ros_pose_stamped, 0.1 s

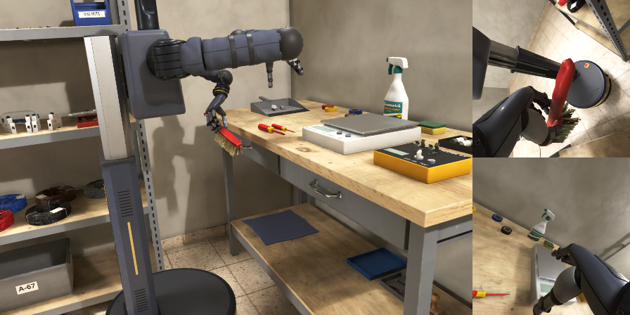R 520 -65 1124, 32 -11 -94, 88 -32 34, 96, tips 15 -12 123, 21 106 124, 4 106 125, -13 107 122, -28 104 102. L 331 173 920, 21 -37 -91, 98 15 17, 30, tips 16 -24 124, 22 -69 126, 5 -68 125, -12 -58 120, -28 -64 109. Camera -169 -1309 1254, 34 89 -29, 93 -37 -6
right_pose: {position: {x: 0.5201, y: -0.0650, z: 1.1244}, orientation: {x: 0.808, y: 0.564, z: 0.101, w: 0.141}}
right_gripper: {position: 0.0960}
right_thumb: {thumb_x: 0.0149, thumb_y: -0.0120, thumb_z: 0.1231}
right_index: {index_x: 0.0211, index_y: 0.1057, index_z: 0.1242}
right_middle: {middle_x: 0.0040, middle_y: 0.1063, middle_z: 0.1253}
right_ring: {ring_x: -0.0125, ring_y: 0.1067, ring_z: 0.1216}
right_little: {little_x: -0.0281, little_y: 0.1044, little_z: 0.1022}
left_pose: {position: {x: 0.3313, y: 0.1734, z: 0.9204}, orientation: {x: 0.649, y: 0.729, z: -0.070, w: 0.205}}
left_gripper: {position: 0.0297}
left_thumb: {thumb_x: 0.0158, thumb_y: -0.0240, thumb_z: 0.1242}
left_index: {index_x: 0.0220, index_y: -0.0692, index_z: 0.1259}
left_middle: {middle_x: 0.0049, middle_y: -0.0682, middle_z: 0.1251}
left_ring: {ring_x: -0.0124, ring_y: -0.0576, ring_z: 0.1201}
left_little: {little_x: -0.0279, little_y: -0.0637, little_z: 0.1093}

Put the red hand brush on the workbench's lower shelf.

right_pose: {position: {x: 0.5200, y: -0.0650, z: 1.1245}, orientation: {x: 0.807, y: 0.564, z: 0.101, w: 0.141}}
left_pose: {position: {x: 0.3234, y: 0.1691, z: 0.8597}, orientation: {x: 0.655, y: 0.715, z: 0.003, w: 0.245}}
left_gripper: {position: 0.0151}
left_thumb: {thumb_x: 0.0191, thumb_y: -0.0640, thumb_z: 0.1073}
left_index: {index_x: 0.0198, index_y: -0.0411, index_z: 0.1150}
left_middle: {middle_x: 0.0050, middle_y: -0.0532, middle_z: 0.1188}
left_ring: {ring_x: -0.0124, ring_y: -0.0575, ring_z: 0.1201}
left_little: {little_x: -0.0277, little_y: -0.0639, little_z: 0.1093}
